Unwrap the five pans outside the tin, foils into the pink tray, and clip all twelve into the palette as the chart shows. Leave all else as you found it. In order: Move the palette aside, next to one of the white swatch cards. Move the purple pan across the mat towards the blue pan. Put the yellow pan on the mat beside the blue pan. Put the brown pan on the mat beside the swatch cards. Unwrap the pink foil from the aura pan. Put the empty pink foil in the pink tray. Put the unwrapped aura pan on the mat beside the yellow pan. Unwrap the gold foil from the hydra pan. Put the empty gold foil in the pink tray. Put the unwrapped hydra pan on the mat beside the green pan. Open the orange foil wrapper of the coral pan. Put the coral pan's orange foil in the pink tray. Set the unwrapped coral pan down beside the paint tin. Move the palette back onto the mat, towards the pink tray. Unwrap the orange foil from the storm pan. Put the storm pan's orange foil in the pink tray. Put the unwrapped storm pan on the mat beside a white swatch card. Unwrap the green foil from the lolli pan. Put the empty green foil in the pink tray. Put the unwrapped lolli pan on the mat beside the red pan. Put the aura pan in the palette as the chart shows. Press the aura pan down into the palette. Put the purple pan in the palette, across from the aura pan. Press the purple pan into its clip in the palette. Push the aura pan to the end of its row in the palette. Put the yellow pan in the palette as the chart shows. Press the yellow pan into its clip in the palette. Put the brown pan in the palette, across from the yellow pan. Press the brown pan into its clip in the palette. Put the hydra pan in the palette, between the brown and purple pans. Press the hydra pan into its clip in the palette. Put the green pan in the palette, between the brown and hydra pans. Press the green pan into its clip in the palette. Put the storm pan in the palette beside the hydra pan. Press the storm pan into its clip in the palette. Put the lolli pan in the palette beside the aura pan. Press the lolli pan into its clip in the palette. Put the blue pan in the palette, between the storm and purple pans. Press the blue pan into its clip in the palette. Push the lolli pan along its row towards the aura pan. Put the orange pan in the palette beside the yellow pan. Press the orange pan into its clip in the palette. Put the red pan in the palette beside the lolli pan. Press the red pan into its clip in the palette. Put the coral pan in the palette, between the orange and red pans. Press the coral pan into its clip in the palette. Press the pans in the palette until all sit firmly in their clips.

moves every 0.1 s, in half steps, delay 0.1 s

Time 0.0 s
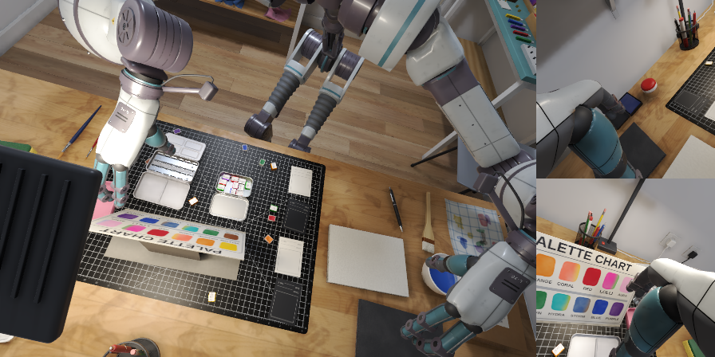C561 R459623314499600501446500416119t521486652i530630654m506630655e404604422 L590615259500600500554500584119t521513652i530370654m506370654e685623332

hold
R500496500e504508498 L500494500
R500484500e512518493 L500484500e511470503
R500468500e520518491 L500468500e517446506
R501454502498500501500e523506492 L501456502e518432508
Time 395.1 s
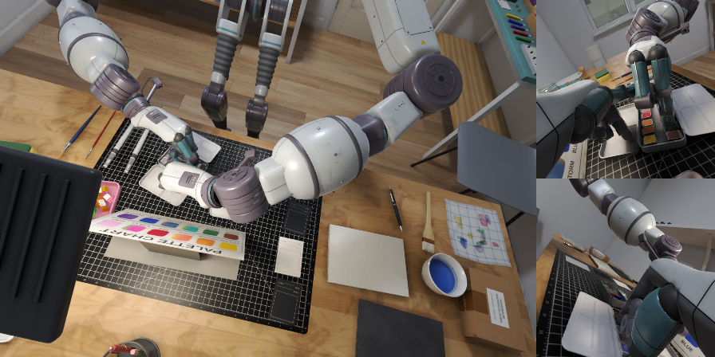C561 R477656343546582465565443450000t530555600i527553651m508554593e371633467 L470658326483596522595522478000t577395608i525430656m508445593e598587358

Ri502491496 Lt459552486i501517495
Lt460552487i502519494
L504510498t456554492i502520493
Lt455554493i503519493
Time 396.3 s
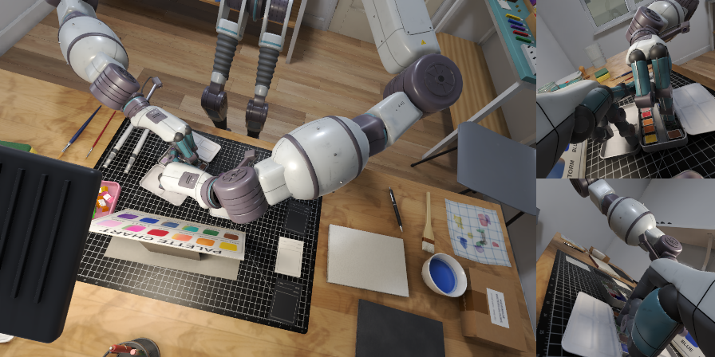C561 R477656343546582466565443450000t530555600i527552650m508554593e371633467 L470658326484596522595521478000t583393603i534447651m508445593e598587358

R496508500 Lt455553495i493510495
Ri501493496 Lt456553495
L501510502t454554494i490511493
R498508501 Lt454554494i491511494
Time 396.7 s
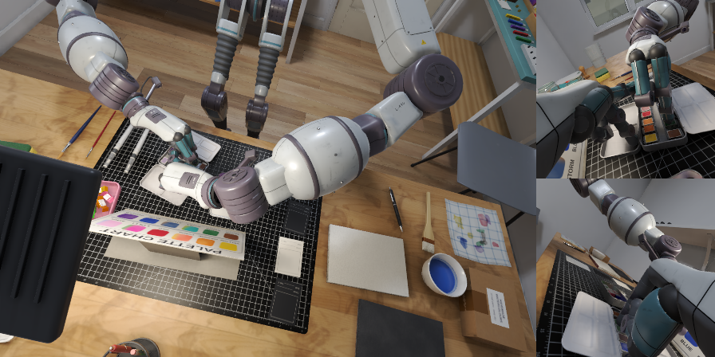C561 R476656343546582466565443450000t530555600i527552650m508554593e371633468 L470658326484596522595521478000t583393602i534447652m508445593e598587358

R498508501i501492497 Lt456552495i493509495
Ri502492497 Lt456552495
Ri501492496 Lt456551496i493509495
Ri500490495 Lt455553494i492505498
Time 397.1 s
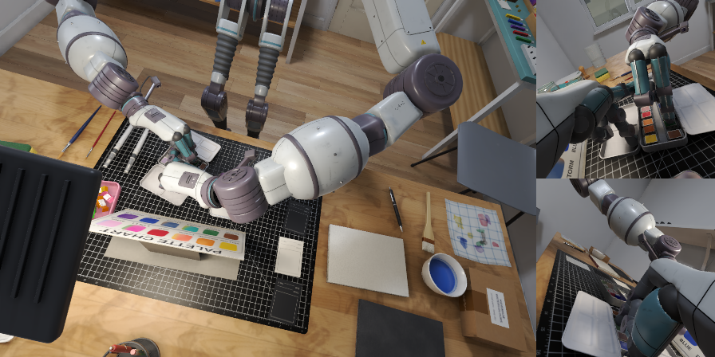C561 R476656344546582466565443450000t529554600i527552651m508554593e371633468 L470658326484596523595521478000t583393602i533448651m508445593e598587358

Lt455553494i492504498
Lt456551496i495510495
R501506497i502492496 Lt456552495i497504497
R503500496 Lt456552495i496503498
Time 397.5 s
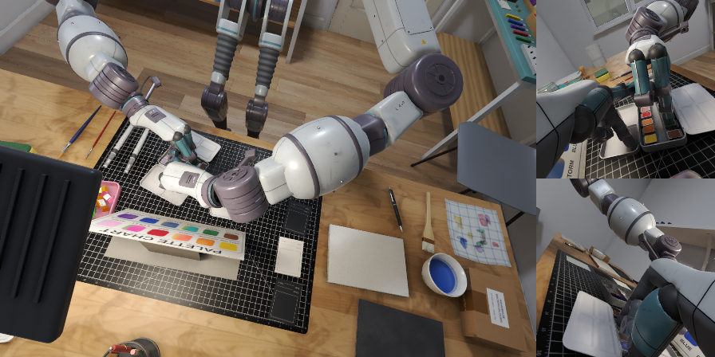C561 R476656344546582466565443450000t529553600i527551650m508554593e371633468 L470658326484596522595521478000t583393603i529448651m508445593e598587358

R504494495i501493496 Lt457551495
R504486498i501495497 Lt455554494
R493486504i499500500 L502508499t455553492
R469496515i498506503 Lt460550489i497503498
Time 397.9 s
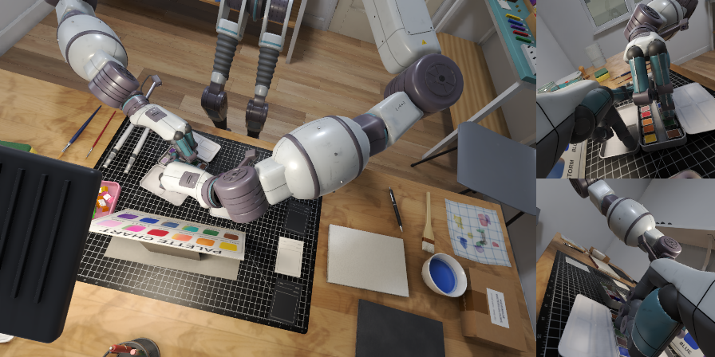C561 R477654343546582466565443450000t529554600i529547648m508554593e371633467 L471658326484596522595521478000t578396609i527447651m508445593e599587358

R451506523501500502500i498509504 Lt462549488
R447506525i499505502 Lt455556484i498504498
R455506518 L503510501t451562484i498504499
R470508507i500501501m501499499 Lt450563485i498504499
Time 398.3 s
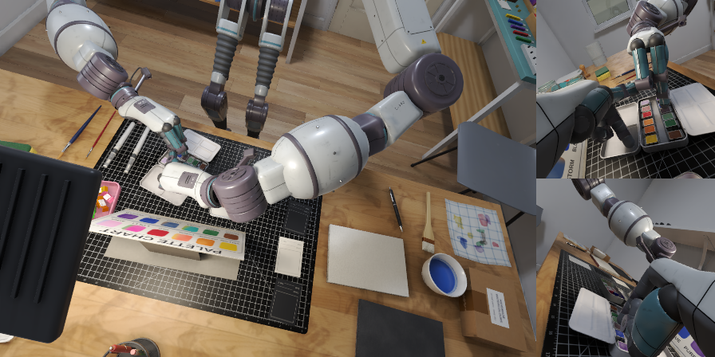C561 R468654348544583466566444450000t530555600i527556652m508555594e365628472 L470658326485596522596520479000t581393604i527448650m508445593e598587358

R482508501m501499498 Lt447565483i498504498
Lt448563485i498503498
R495502496i500501500 Lt445565481
Ri499501500 Lt449562481i499506497
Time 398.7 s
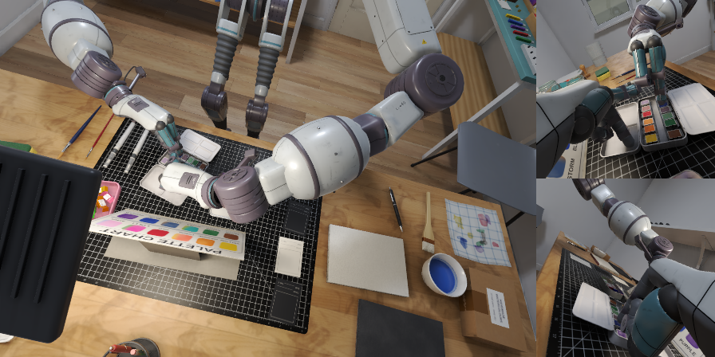C561 R465655349545583466566444450000t530555600i526558653m509554592e363626475 L471658325485596523596520478000t579395608i527446651m508445593e598587358

R502500499502500499500i500501500 L501510502t452560481i501509496
R502502499502498499500m500501501 Lt461551485i500509496
R500504500502496499500i500501501 Lt462550484i500509495
R498506501501494497500 Lt462550486
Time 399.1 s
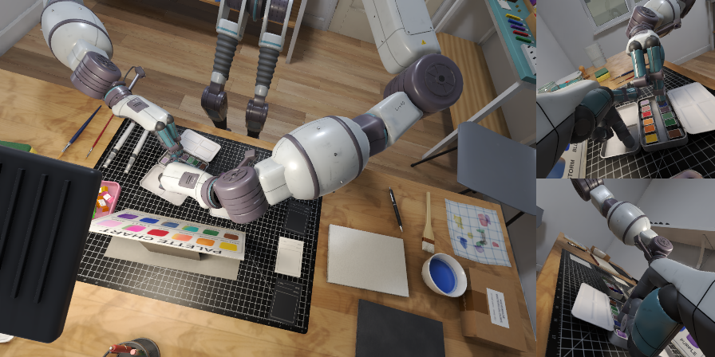C561 R465656349545583467566444450000t530555600i526559653m509554593e363626475 L470658325484596522595521478000t576396611i527447651m508445593e598587358

R498508501 Lt463548488i498508496
R500508500 Lt456554486
R499508498 Lt448564484
Ri500498500 Lt448562487i494506496
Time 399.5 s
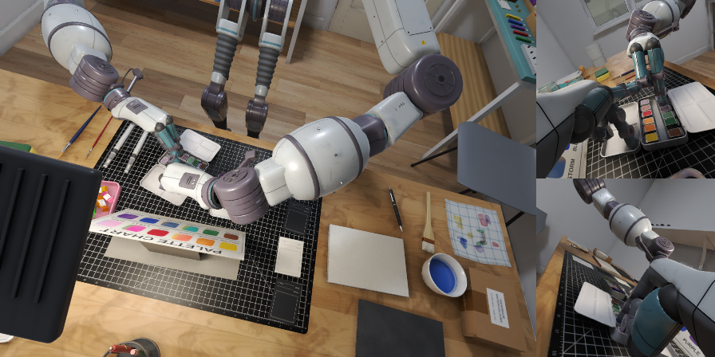C561 R465657350547582468566443452000t530555600i526560654m509555593e364627475 L471658325484596522595521478000t583393603i532450649m508445593e598587358

Lt446563485i495506497
Ri500499500 Lt448562486i494507496
Ri500499500m499500500 L501510502t448561485i495506497
Lt447562483
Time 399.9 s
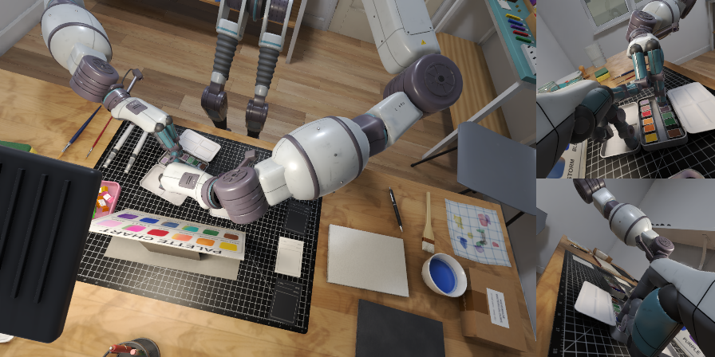C561 R465657350547582468566443452000t530555600i526560654m509555593e364627475 L471658325484596522595521478000t582394605i531451649m508445593e598587358

Ri500498499 Lt448561485
R500504500 Lt451558486
Rm501500500 Lt456552489i495506497
Lt454553491i494506497
